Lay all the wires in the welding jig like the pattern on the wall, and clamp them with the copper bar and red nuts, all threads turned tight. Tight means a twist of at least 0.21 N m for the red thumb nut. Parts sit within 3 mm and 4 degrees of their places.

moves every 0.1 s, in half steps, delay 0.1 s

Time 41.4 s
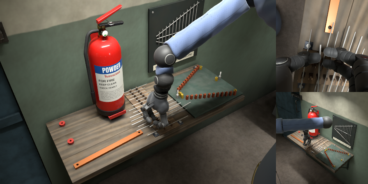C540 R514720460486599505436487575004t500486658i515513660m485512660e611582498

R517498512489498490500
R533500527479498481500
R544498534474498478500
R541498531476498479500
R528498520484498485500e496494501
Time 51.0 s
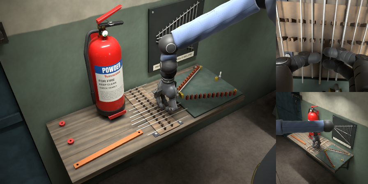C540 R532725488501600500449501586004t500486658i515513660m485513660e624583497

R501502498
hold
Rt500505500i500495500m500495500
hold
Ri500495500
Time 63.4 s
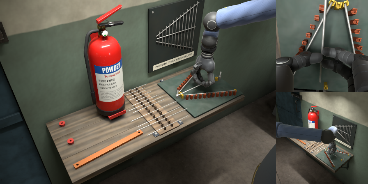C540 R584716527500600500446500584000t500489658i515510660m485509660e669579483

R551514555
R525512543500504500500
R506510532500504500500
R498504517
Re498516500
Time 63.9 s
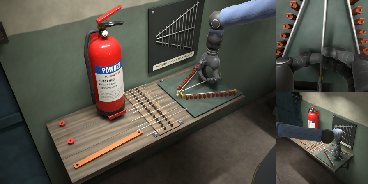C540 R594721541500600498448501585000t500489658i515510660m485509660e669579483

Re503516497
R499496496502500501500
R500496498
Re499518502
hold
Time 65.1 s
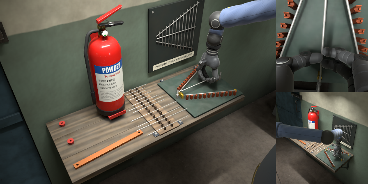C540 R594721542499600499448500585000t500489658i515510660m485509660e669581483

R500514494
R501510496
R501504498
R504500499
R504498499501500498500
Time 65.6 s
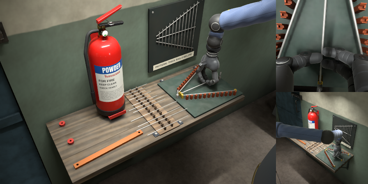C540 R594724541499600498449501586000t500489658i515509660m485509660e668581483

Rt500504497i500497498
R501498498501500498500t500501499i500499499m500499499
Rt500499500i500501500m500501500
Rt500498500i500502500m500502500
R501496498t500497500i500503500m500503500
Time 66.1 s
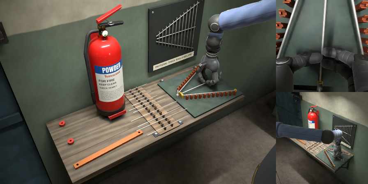C540 R595725541500600499448501586000t500489658i515510660m485510660e668581484

Rm500502500
hold
hold
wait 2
R500492498
R500486498
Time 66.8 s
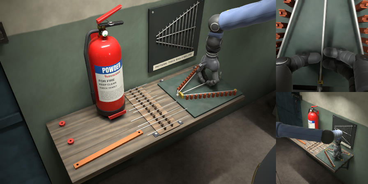C540 R595725541500600499449501586004t500486658i515512660m485512660e668581484

R501478498
R499472494
R488474478
R474478461
R461482442
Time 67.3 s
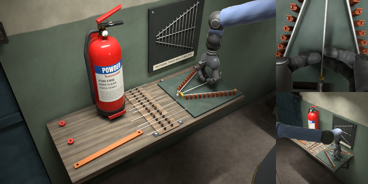C540 R593720539500600499449501586004t500486658i515513660m485512660e670581483

R451486426
R444488415
R440492408
R438496406
R435498405
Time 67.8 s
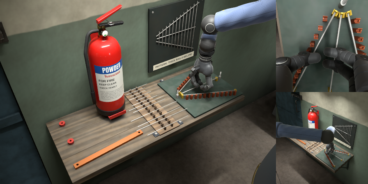C540 R579717519501600500449500586004t500486658i515513660m485512660e669580483

R435498405
R437500404
R435504403
R435504405
R437506404500500498500
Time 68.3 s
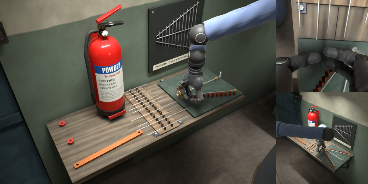C540 R562718494500600500449500586004t500486658i515513660m485512660e659581488

R438506406
R441508412e428510524
R449508420e431504521
R457506434
R467506449
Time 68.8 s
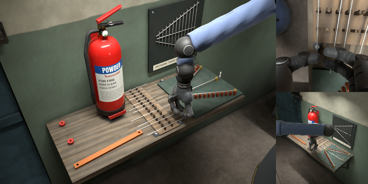C540 R547721472502600500449501586004t500486658i515513660m485512660e640584494

R483502471
hold
hold
R501504498499502502500
R501512498
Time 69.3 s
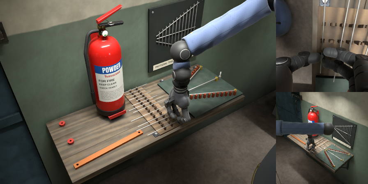C540 R544722467501600500449501586004t500486658i515513660m485512660e634585495

R501516498
R501512498
R500506498
R500502498
hold
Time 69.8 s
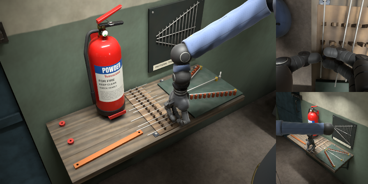C540 R544726467501600499449501586004t500486658i515513660m485512660e633586495

hold
R501496498t500504500i500496500m500496500
Rt500505500
Ri500496500m500496500
Rt500500499i500499500m500499500
Rt500502498i500498499m500498499
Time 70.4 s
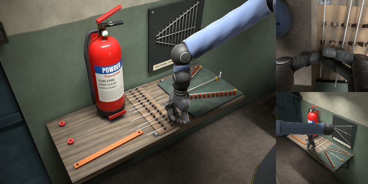C540 R544726467501600499449501586000t500490658i515509660m485509660e633586495

Rt500504497i500497498m500497498
Rt500505497i500496498m500496498
hold
R501492498
R501486498t500505497
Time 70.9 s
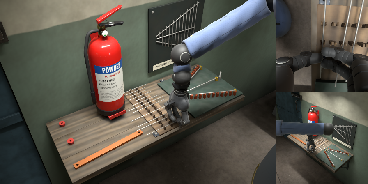C540 R544726467501600499449501586000t500490658i515508659m485508659e633586495

R500478498
R500472500500498500500
R506470509500490500500
R514474521500482500500
R521478534500472500500
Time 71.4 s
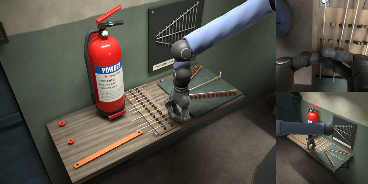C540 R544721468500600499447501585000t500491658i515508659m485508659e636585495

R525480543500466500500
R530480554500464500500
R534482564500462500500
R540486570500462500500
R542490576500462500500
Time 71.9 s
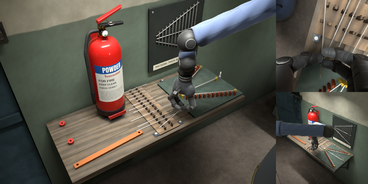C540 R551716481500600499424501565000t500491658i515508659m485508659e647583492

R545492582500460500500
R548492585502460500500
R549494589502460500500
R549496589500460500500
R549498591500460500500
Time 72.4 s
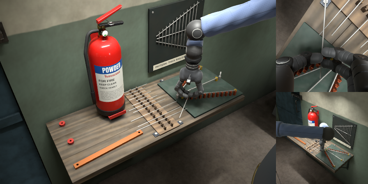C540 R562715503501600498406501535000t500491658i515508659m485508659e658581488

R549498591500462502500e516502490
R547498589502462501500e511504493
R546500587502460500500e501504498
R546502583502460500500
R544504578500460500500
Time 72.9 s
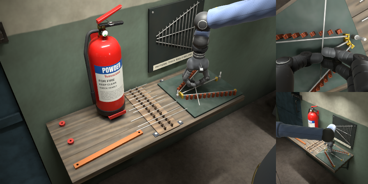C540 R573715525500600498400501504000t500491658i515508659m485508659e662581486

R541504572502462500500
R537506567502462500500
R531506556502462500500
R527506549502464500500
R520506538502470500500
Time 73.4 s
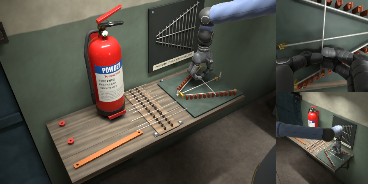C540 R585718546501600497406500465000t500491658i515508659m485508659e660581488

R517506529500476498500
R510504514501486498500
R503500503502494500500
hold
hold
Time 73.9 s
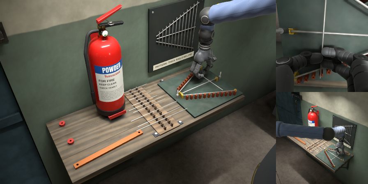C540 R588720553503600497414501449000t500491658i515508659m485508659e657582489

hold
hold
R499496496
hold
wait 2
R501502496
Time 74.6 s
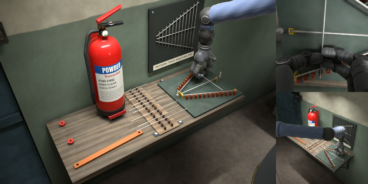C540 R588720553502600498414501449000t500491658i515508659m485508659e657582489

R501510496500498502500
R501512496
R501508498
hold
R500500500
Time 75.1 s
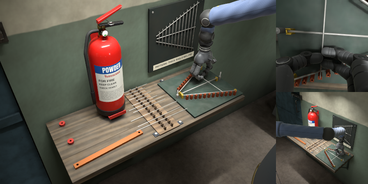C540 R588723553502600498415500448000t500491658i515508659m485508659e656582489

R500498500502500501500
R500498498505500503500t500504498m500497499
R501498498t500501499i500499499m500499499
Rt500499500i500501500m500501500
Rt500497500i500502500m500502500
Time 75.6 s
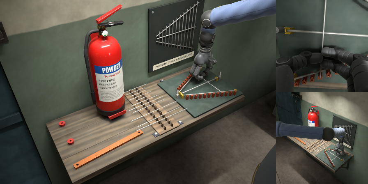C540 R588723553500600500415500448000t500491658i515508659m485508660e657582488

Rt500497500i500503500m500503500
Rm500503500
Rt500498500i500502500
hold
Ri500501501m500501501
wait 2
R501490498t500500501
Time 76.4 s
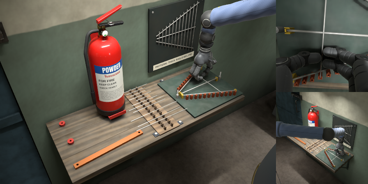C540 R588724553500600500415500448003t500486658i515512660m485512660e657582488

R501486498
R501478496
R500472494500502500500
R495470487500510500500
R486474479500520500500
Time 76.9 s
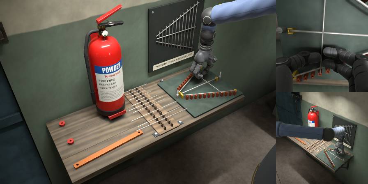C540 R588719553500600500414500449003t500486659i515512660m485512660e659581488

R477478467500528500500
R473478457500534500500
R466480447500536500500
R462484439500538500500
R457486434500540500500
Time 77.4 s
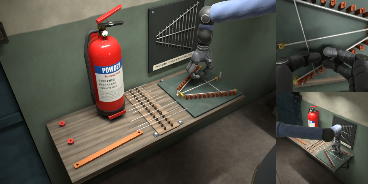C540 R582715544500600500404501472003t500486659i515512660m485512660e662581487

R454488429498540500500
R450490424498538500500
R449494420498538500500
R446496417500540500500
R446498415500540500500
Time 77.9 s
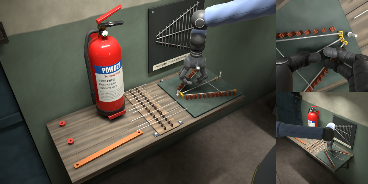C540 R568713524501600501401501510003t500486659i515512660m485512660e660581487

R446500415500540500500
R446504417498540500500
R444506417499538502500
R447508420499538502500
R450512422498540500500
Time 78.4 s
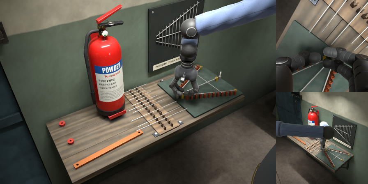C540 R554714502501600501410500544003t500486659i515512660m485512660e652582490

R453514427500540500500
R456514431500540500500
R459514436500538500500
R465514443498538500500e448494515
R469514452498536500500e451490512
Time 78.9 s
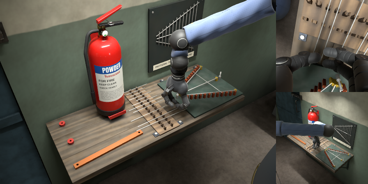C540 R542719485501600501431500573003t500486659i515512660m485512660e639586494

R473512459499536502500e457492509
R479512464500530500500
R491504482500516500500
hold
hold
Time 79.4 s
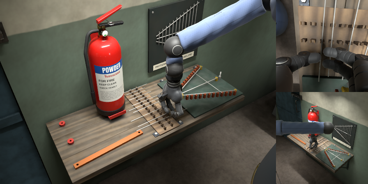C540 R537722478501600500449501586003t500486659i515512660m485512660e630585496

hold
hold
R501506498
R501514498
R501516498
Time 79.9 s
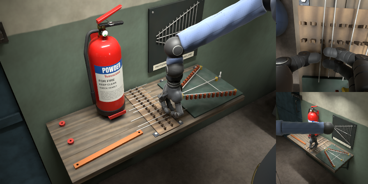C540 R537722477501600500449501586003t500486659i515512660m485512660e630585496

R502512500
hold
R501500498
R501498496
Rt500505500i500495500m500495500
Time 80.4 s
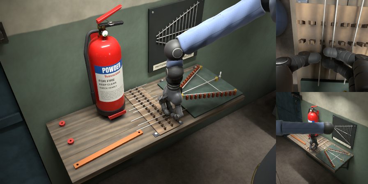C540 R538726478501600500449501586003t500486659i515512660m485512660e629586496

hold
Rt500500499i500499500m500499500
Rt500502499i500498499m500498499
Rt500503498i500497498m500497498
Rt500505498
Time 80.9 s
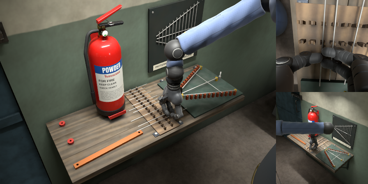C540 R538726477501600500449501586000t500490658i515508660m485508660e629586496

hold
R500494498i500497498m500497498
R500490498
R501484498t500505497i500496498m500496498
R501476498
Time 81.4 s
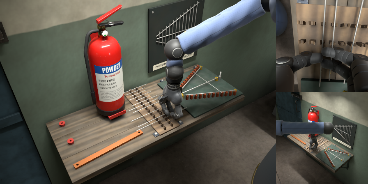C540 R537725478501600500449501586000t500491658i515508660m485508660e629586496

R505470503500494500500
R512470514500486500500
R523472527500478500500
R532474539500470500500
R541476550500464500500
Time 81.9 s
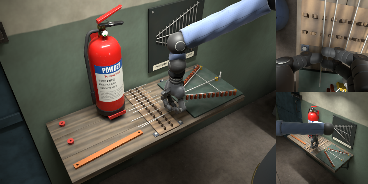C540 R541719482501600500439501579000t500491658i515508660m485508660e635585495

R547480558500462500500
R553482565500462500500
R559484572500462500500
R562488577500462500500
R566490583502460500500
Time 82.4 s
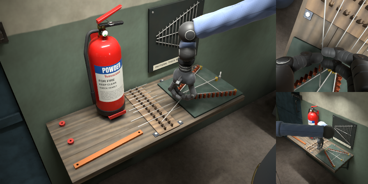C540 R554714499501600499416501554000t500491658i515508660m485508660e650583491

R566492584502460500500
R569494586500460500500
R569498586500460500500
R571498587502460500500
R569500586502462500500
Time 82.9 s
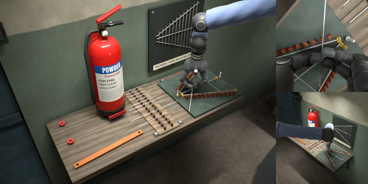C540 R570714520501600498403501524000t500491658i515508660m485508660e661581487

R571504585502462500500
R566504583500460500500
R563504579500460500500
R560506574502460500500
R558508566502460500500
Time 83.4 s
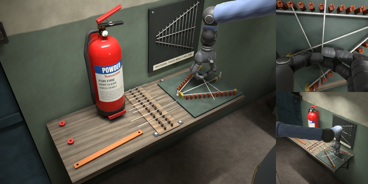C540 R589716544501600498401500486000t500491658i515508660m485508660e665580485

R552508559502462500500
R544508553502464500500
R536508545502466500500
R529506534502470500500e479514507
R520504522502480500500e481514507
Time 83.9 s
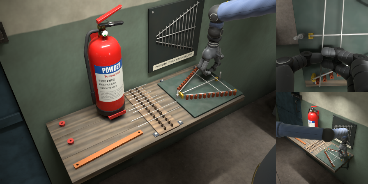C540 R600719559501600498411500454000t500491658i515508660m485508660e662580486

R510500508502490500500e487510505
hold
hold
hold
hold
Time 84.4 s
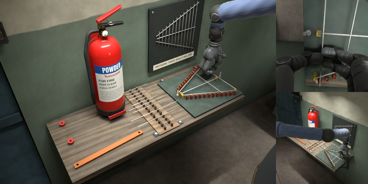C540 R602720561502600499415501448000t500491658i515508660m485508660e662582486

R501504498498502499500
R501510498
R499512496
R501508498
R500502500
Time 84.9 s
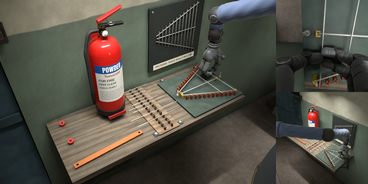C540 R602722561502600497414501449000t500491658i515508660m485508660e660582487

hold
R500498500502500501500
Rt500504497m500497499
R500498498502500501500t500501499i500499499m500499499
Rt500499500i500501500m500501500
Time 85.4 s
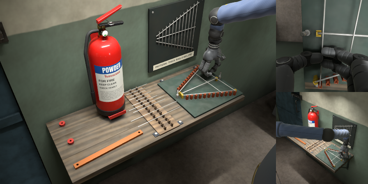C540 R602723561502600499414501449000t500491658i515508660m485508660e660582487

Rt500498500i500503500m500502500
Rt500496500i500504500m500504500
hold
hold
Ri500501500
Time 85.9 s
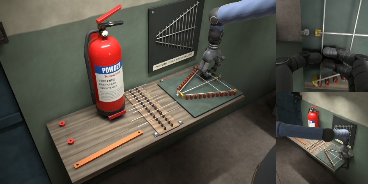C540 R602723562502600499414501449003t500487658i515512660m485512660e660582487

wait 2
R501492498
R501486498
R501478498
R499472494500502500500
R490470486500510500500
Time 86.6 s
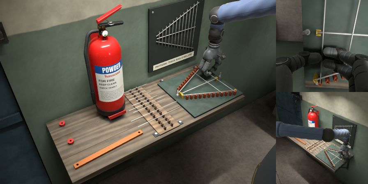C540 R602721562501600499414501449003t500486658i515512660m485512660e661582487

R482472476500518500500
R472476464500528500500
R464478453500534500500
R455480445500536500500
R449482436500538500500
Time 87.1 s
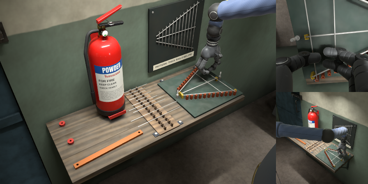C540 R596715555501600499406501466003t500486658i515512660m485512660e665581485

R441484430500538500500
R436486425500540500500
R433490420498540500500
R432492416499540502500
R429494415500538502500
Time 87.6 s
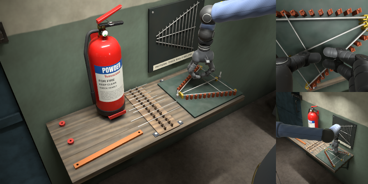C540 R581712537501600500400501500003t500486658i515512660m485512660e664580486

R426496411500538500500
R426500411498540500500
R426504411498540500500
R429506415500540500500
R429508415500540502500
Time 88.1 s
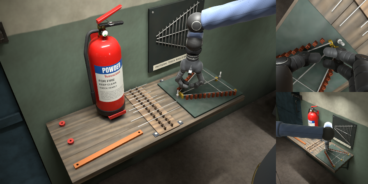C540 R562713515501600500406501535003t500486658i515512660m485512660e656581489

R433512420499540502500
R436514423498538500500
R441516430500538500500
R447518435500540500500e436502518
R453516444498538500500e442500514
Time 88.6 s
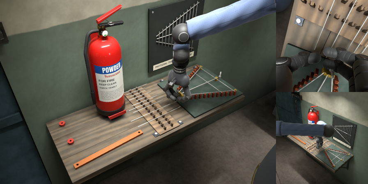C540 R545717495501600500424501565003t500486658i515512660m485512660e641584494

R459514450500536500500e445504512
R469516460500532500500e459510508
R478512470500524502500e472506505
R487506483499514502500
hold
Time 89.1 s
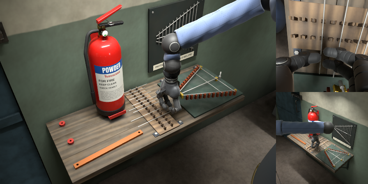C540 R535722483501600500447501585003t500486658i515512660m485512660e629585496

hold
hold
R501504498502498500500
R503512497
R503516497
